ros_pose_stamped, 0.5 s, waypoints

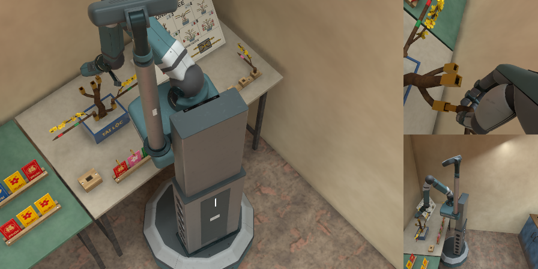R 444 220 325, 44 -25 -86, 37 93 -8, 8, tips 16 31 123, 22 55 125, 4 53 125. Base. Camera -903 436 2172, 43 -22 -88, -46 -89 -1
pose: {position: {x: 0.4443, y: 0.2199, z: 0.3246}, orientation: {x: 0.172, y: 0.949, z: -0.087, w: 0.250}}
gripper: {position: 0.0078}
thumb: {thumb_x: 0.0165, thumb_y: 0.0312, thumb_z: 0.1234}
index: {index_x: 0.0217, index_y: 0.0551, index_z: 0.1253}
middle: {middle_x: 0.0041, middle_y: 0.0529, middle_z: 0.1248}
base: {forward: 0.0000, left: 0.0000, turn_left: 0.000}

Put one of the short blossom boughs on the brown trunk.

pose: {position: {x: 0.4443, y: 0.2198, z: 0.3016}, orientation: {x: 0.173, y: 0.949, z: -0.086, w: 0.250}}
gripper: {position: 0.0000}
thumb: {thumb_x: 0.0183, thumb_y: 0.0423, thumb_z: 0.1203}
index: {index_x: 0.0207, index_y: 0.0469, index_z: 0.1222}
middle: {middle_x: 0.0043, middle_y: 0.0500, middle_z: 0.1234}
base: {forward: -0.0001, left: 0.0000, turn_left: 0.000}
